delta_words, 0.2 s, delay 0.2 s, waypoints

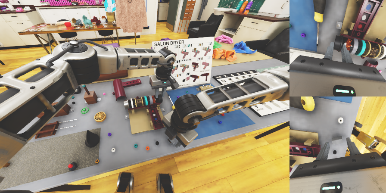R 117 416 150, 0 100 0, 56 0 -83, 55. L 83 384 369, 0 100 0, -97 0 -23, 25. Base. Head 1 47. Camera 456, 0 73 68, 100 0 0

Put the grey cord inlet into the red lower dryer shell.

R down 15 tipaway 0 L up 37 tipaway 0 B500500500
